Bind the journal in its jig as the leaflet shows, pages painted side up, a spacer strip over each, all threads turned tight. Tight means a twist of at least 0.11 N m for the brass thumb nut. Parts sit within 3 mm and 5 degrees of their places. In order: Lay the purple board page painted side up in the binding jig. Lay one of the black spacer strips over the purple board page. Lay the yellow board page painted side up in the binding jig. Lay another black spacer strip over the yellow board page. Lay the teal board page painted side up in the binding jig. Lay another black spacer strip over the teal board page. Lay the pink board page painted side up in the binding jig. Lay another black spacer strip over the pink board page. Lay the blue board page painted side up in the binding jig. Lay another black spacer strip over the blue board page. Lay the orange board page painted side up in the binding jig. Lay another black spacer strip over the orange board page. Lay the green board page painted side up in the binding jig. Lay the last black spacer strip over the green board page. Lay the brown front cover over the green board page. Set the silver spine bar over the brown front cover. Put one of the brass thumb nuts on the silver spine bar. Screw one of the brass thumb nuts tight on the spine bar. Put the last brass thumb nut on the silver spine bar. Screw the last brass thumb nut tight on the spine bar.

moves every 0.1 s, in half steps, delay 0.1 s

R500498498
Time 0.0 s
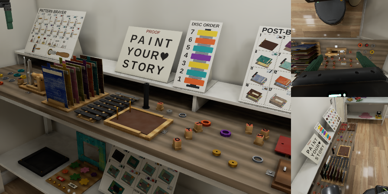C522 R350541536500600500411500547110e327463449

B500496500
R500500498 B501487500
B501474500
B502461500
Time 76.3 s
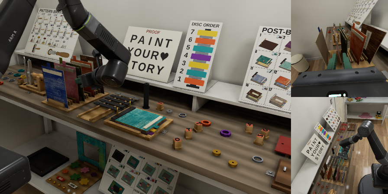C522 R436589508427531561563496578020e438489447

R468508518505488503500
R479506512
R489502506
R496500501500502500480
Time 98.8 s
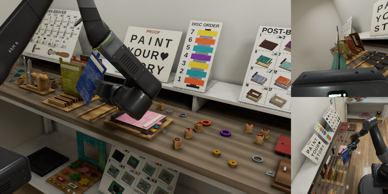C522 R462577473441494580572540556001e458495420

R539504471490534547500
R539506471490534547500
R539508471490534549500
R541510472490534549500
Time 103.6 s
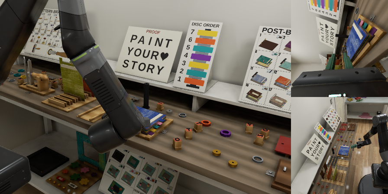C522 R488591452507514599525596485026e458492397

R467488561481454461500
R466494565481454461500
R467496563481454461500
R467496561482454460500
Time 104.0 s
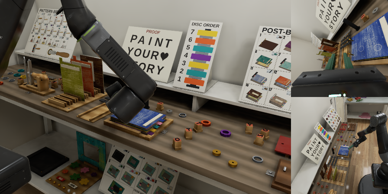C522 R480588465479530593556582487026e450485410

R470496559482454460500
R471496559481454461500
R471496559481454461500
R472496558481454461500
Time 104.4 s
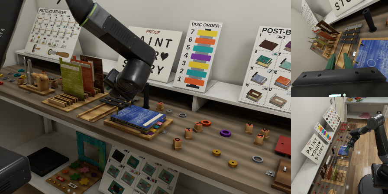C522 R474587478460552576580560502026e442481422

R474498556479456461500
R476498556482456460500
R479502555482454460500
R482510549481454461500
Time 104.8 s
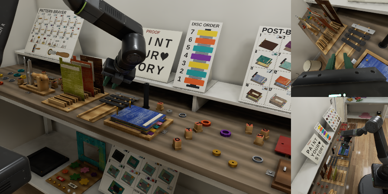C522 R469587491457574552590535525026e432478434

R486518546481456461500
R494528542482456460500
R499536536482454460500
R504546531481454461500
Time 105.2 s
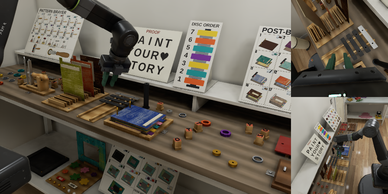C522 R466591502468591526584514553026e425480445

R508552528481456461500
R509550524484462466500
R506542520488468471500
R505528513490478480500
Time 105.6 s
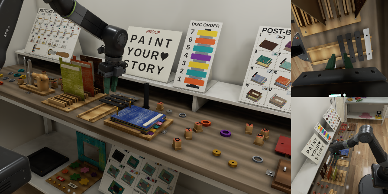C522 R468602509490599506564502577026e421485457

R502516509495486487500
hold
hold
hold
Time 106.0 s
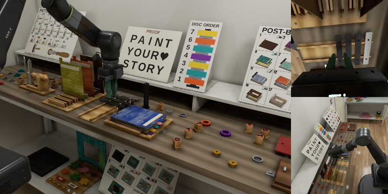C522 R469606511500600500554500584026e419487461

hold
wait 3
R498508498
R498520498
R500532498
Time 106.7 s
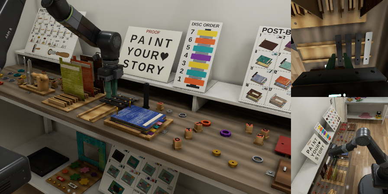C522 R469607511500600500555499584026e419487462

R500536498
R498528498
R498516500
R500506500
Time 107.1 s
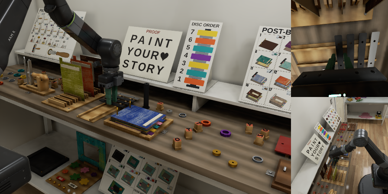C522 R469614511500600500555500584026e421491465

R500502498500500500474
R498498498
hold
hold
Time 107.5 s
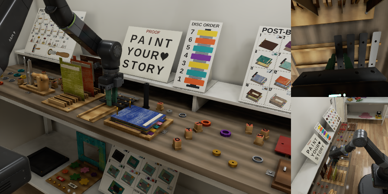C522 R469615511500600500555500584026e422491465

hold
hold
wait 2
R498484500
R500466498500498500500
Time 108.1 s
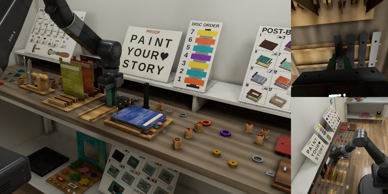C522 R469615511500600500555500584021e422491465

R505452487500482500500
R508448473500462500500
R512454464500448500500
R515462458498442500500
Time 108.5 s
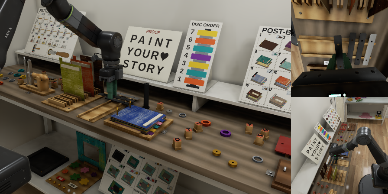C522 R471605507500600501537499593021e420486460

R515468458498440500500
R514472460500440500500
R514480460500440500500
R514486462500440500500
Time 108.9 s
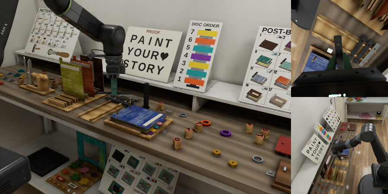C522 R474598498500600500492500600021e419481452

R514494464500440500500
R515502466500440500500
R515510468498440500500
R512512470498442500500
